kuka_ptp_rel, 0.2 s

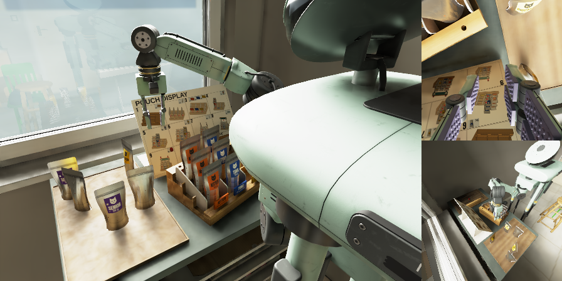R joints 37 115 -70 83 114 -112 71, 715 89 250, -1 0 -100, 27 96 0, 31. Torso joints 602. Base. Camera -16 352 585, 74 -48 -48, -54 -84 0

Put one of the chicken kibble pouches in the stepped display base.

PTP_REL {A1 -7.46, A2 -1.39, A3 -2.92, A4 -7.81, A5 -4.12, A6 -0.08, A7 -11.43}
